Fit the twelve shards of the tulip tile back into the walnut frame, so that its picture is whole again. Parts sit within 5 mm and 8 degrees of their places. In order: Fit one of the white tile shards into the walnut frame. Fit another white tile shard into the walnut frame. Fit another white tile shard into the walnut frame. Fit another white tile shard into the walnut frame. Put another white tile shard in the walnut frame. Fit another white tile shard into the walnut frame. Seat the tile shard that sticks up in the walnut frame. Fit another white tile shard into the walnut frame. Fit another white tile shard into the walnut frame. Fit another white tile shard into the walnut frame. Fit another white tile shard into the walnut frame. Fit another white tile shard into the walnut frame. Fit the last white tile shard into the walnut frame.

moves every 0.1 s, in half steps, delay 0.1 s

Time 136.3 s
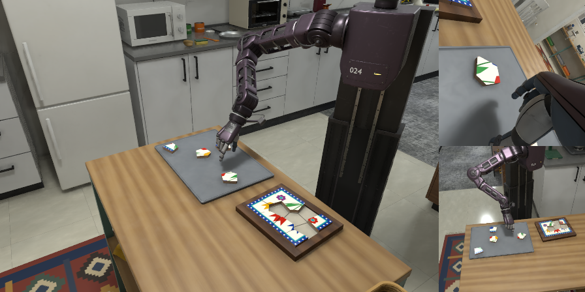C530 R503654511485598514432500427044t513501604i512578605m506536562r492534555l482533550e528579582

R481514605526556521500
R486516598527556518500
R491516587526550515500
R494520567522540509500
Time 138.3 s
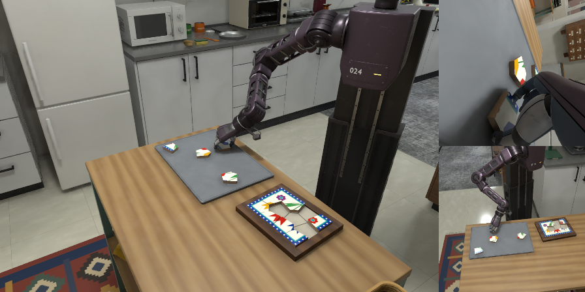C530 R500664536484588545405500468033t513507605i512569606m506536562r492534555l482533550e541594584

R497500501t501510499i501493499m500500497
R498486499r500500497e490488503
R497472492501496498500t501511499i500490499m500500497l501500498e484480502
R494468463501484498500m500500497r500500498e478488491
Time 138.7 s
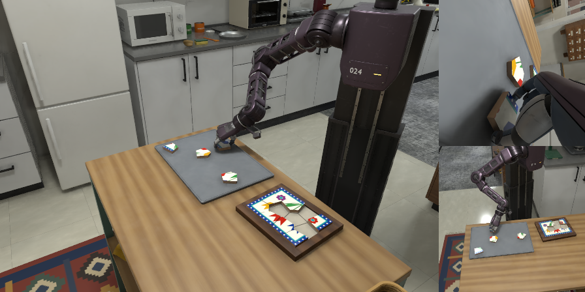C530 R500660535484588545406500466031t513509604i513569605m506536558r492534553l483533547e539591585

R493472428500468500500r500500498l501500498
R495482394500456500500i501489499m500500497r500500498l500500498
R499490374500452500500
R509496367498452499500m500500498r500500498l500500498
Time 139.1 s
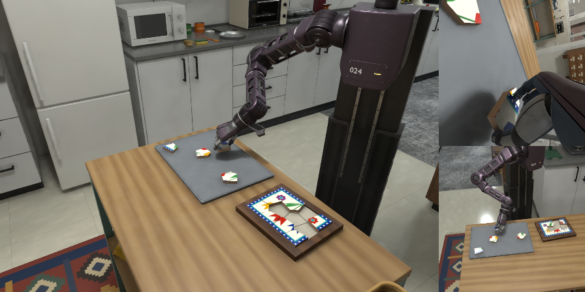C530 R499656517473588540417500444031t513509604i512569605m506536555r492534551l482533545e534593578

R517496367498452499500
R528498369498454499500m500501498r500500498l500501499
R536498370498454499500
R544500371498454499500
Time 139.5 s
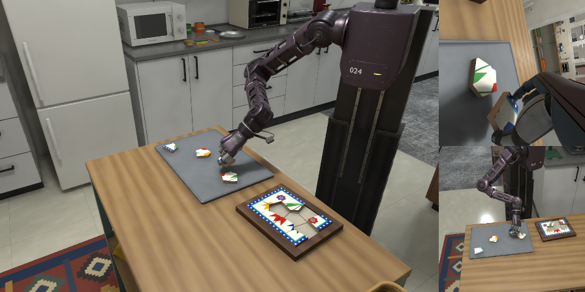C530 R504655490462588529439500421032t513509604i512569605m506537553r492534549l482533544e532603565

R550500376501456498500
R559500381501456498500r500501499l500501499
R565500384498456499500e510542407
R572502387498454499500e512536408
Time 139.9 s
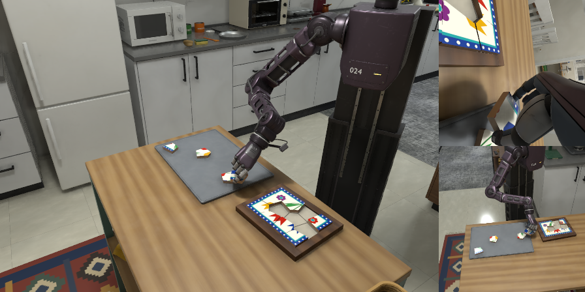C530 R516654465455588517466501406032t513509604i512569605m506537553r492535548l482534543e532612549

R576504393498454499500e516532407
R583504398498450499500t500511499r499501499l500501500e517528410
R586504401498448499500e519522411
R591506403498446499500e518516408
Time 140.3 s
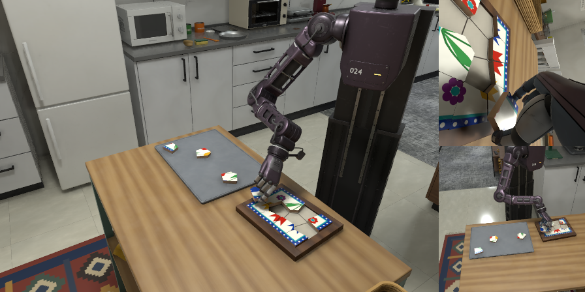C530 R532654443452588501499500400032t513509604i512569605m506537553r491535547l482535543e534616533

R591508410499444497500e518508408
R589508415501442498500
R580508425501446498500
R562510443499456497500
